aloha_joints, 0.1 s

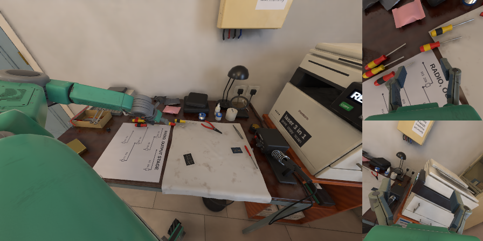R joints 111 94 88 138 66 22 18, 459 -327 437, 84 54 -7, 53 -79 31, 116. L joints 97 80 63 127 43 62 78, 465 455 81, 54 16 -82, 27 -96 -1, 75. Torso joints 265. Base. Head 36 40. Camera 110 50 529, 62 45 -64, 59 -81 0
[1.686, 1.395, 1.104, 2.225, 0.745, 1.090, 1.369, 0.65, 1.932, 1.643, 1.541, 2.409, 1.157, 0.382, 0.307, 1.00, 0.265, 0.000, 0.000, 0.000, 0.629, 0.698]

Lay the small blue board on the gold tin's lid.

[1.646, 1.266, 1.142, 2.173, 0.770, 1.012, 1.288, 0.65, 1.931, 1.644, 1.540, 2.410, 1.156, 0.380, 0.307, 1.00, 0.266, 0.000, 0.000, 0.000, 0.627, 0.699]
